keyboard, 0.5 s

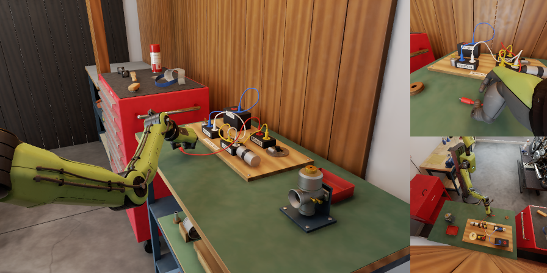R -97 489 1098, -13 85 52, 93 -8 37, 11, tips 18 29 106, 18 65 108, 6 44 74, -10 40 66. Base. Camera 518, -1 38 93, 100 3 0

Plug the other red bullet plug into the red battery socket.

> a9 f16 w21 k1 q1 j3
